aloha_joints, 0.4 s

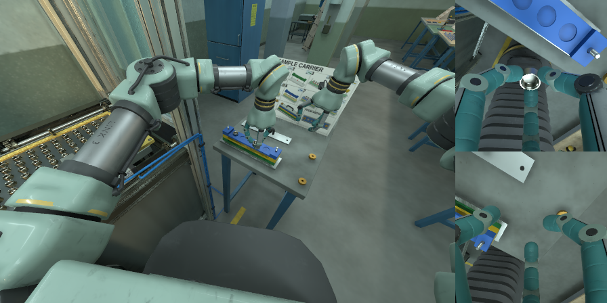R joints 100 32 -96 61 -110 105 -65, 641 -248 160, 6 13 -99, -48 -87 -14, 48, tips 0 -47 147, 21 12 147, -21 13 146. L joints 101 4 -98 74 -111 105 -20, 530 -39 138, -1 1 -100, 56 -83 -2, 21, tips 0 17 146, 17 -10 146, -16 -9 147. Torso joints 398. Base. Head 8 47. Camera 107 9 532, 67 10 -74, 14 -99 0
[1.762, 0.062, -1.705, 1.295, -1.932, 1.840, -0.343, 0.15, 0.000, 0.017, 0.146, 0.017, -0.010, 0.146, -0.016, -0.009, 0.147, 1.750, 0.555, -1.683, 1.063, -1.928, 1.825, -1.138, 0.34, 0.000, -0.047, 0.147, 0.021, 0.012, 0.147, -0.021, 0.013, 0.146, 0.398, 0.000, 0.000, 0.000, 0.140, 0.821]

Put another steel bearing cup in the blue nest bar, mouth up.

[1.699, -0.168, -1.758, 0.856, -1.917, 1.810, -0.579, 0.04, 0.000, 0.011, 0.144, 0.009, -0.006, 0.143, -0.008, -0.005, 0.144, 1.750, 0.553, -1.683, 1.065, -1.928, 1.826, -1.135, 0.34, 0.000, -0.047, 0.147, 0.021, 0.013, 0.146, -0.021, 0.013, 0.146, 0.398, 0.000, 0.000, 0.000, 0.138, 0.821]
